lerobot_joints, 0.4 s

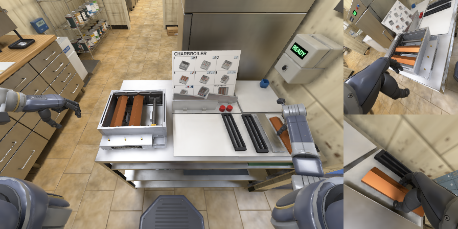R joints 65 49 -56 59 4 -79 72, 462 -617 22, 0 0 -100, 2 -100 0, 51, tips 15 18 124, 23 85 126, 6 84 125, -10 40 62, -21 39 56. L joints 82 59 -48 96 84 -102 -38, 402 403 238, -1 -1 -100, -76 65 0, 56, tips 15 -11 125, 24 -82 125, 6 -82 125, -10 -40 66, -21 -39 60. Torso joints 674. Base. Head 0 52. Camera 108 1 648, 61 0 -79, 0 -100 0
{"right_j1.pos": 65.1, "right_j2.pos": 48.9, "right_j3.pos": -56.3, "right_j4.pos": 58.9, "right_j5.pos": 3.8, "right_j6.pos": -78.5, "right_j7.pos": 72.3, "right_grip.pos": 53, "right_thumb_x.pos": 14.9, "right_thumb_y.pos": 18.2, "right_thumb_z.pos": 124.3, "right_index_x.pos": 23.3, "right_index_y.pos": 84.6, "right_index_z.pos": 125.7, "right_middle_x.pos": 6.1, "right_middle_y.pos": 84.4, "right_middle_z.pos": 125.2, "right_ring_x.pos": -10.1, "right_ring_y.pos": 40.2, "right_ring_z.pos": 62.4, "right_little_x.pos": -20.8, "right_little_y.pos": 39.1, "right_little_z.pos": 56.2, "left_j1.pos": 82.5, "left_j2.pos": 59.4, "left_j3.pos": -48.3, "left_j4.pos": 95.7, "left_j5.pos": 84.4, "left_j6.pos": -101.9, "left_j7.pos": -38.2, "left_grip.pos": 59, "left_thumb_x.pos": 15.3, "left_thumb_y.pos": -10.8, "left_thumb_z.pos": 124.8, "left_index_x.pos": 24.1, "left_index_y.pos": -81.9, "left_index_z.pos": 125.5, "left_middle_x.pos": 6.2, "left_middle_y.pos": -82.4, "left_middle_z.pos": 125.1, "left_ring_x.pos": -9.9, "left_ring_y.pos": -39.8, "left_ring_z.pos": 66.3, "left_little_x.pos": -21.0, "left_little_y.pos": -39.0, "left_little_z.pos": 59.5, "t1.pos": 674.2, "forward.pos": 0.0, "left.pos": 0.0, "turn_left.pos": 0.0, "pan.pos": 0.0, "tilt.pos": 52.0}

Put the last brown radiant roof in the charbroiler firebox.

{"right_j1.pos": 65.1, "right_j2.pos": 49.1, "right_j3.pos": -56.0, "right_j4.pos": 59.1, "right_j5.pos": 4.1, "right_j6.pos": -79.1, "right_j7.pos": 71.9, "right_grip.pos": 37, "right_thumb_x.pos": 15.9, "right_thumb_y.pos": 37.2, "right_thumb_z.pos": 120.3, "right_index_x.pos": 23.3, "right_index_y.pos": 73.6, "right_index_z.pos": 124.7, "right_middle_x.pos": 6.1, "right_middle_y.pos": 72.5, "right_middle_z.pos": 123.2, "right_ring_x.pos": -10.0, "right_ring_y.pos": 41.1, "right_ring_z.pos": 57.5, "right_little_x.pos": -21.0, "right_little_y.pos": 40.2, "right_little_z.pos": 53.4, "left_j1.pos": 82.5, "left_j2.pos": 59.4, "left_j3.pos": -48.3, "left_j4.pos": 95.7, "left_j5.pos": 84.4, "left_j6.pos": -101.9, "left_j7.pos": -38.2, "left_grip.pos": 59, "left_thumb_x.pos": 15.2, "left_thumb_y.pos": -11.1, "left_thumb_z.pos": 124.8, "left_index_x.pos": 24.0, "left_index_y.pos": -81.2, "left_index_z.pos": 125.5, "left_middle_x.pos": 6.2, "left_middle_y.pos": -82.7, "left_middle_z.pos": 125.1, "left_ring_x.pos": -9.9, "left_ring_y.pos": -39.9, "left_ring_z.pos": 66.3, "left_little_x.pos": -20.8, "left_little_y.pos": -38.9, "left_little_z.pos": 59.5, "t1.pos": 674.1, "forward.pos": 0.0, "left.pos": -0.1, "turn_left.pos": 0.0, "pan.pos": 0.0, "tilt.pos": 52.0}
